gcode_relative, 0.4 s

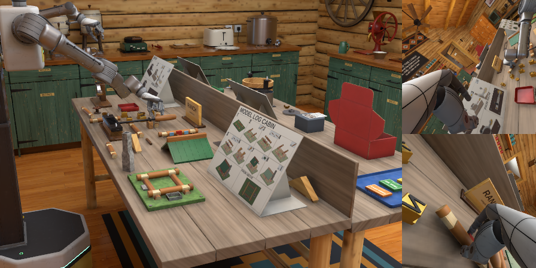R 698 1 26, 0 -38 -93, 94 -32 13, 10, tips 16 32 134, 16 70 135, 7 48 68, -11 46 60. L 501 562 405, 41 -7 -91, -63 70 -34, 21, tips 14 -25 134, 16 -77 135, 6 -47 81, -11 -44 71. Base. Camera 25 -2286 729, 36 88 -32, 93 -38 0

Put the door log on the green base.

T1 G91 G1 X8.2 Y45.3 Z23.1 A3.4 B-1.1 C-1.1 S0.0
T1 M100 (thumb) 0.1 1.3 0.0
T1 M100 (index) 0.9 -1.0 0.0
T2 G91 G1 X0.0 Y0.0 Z0.0 A0.0 B0.0 C0.0 S21.0
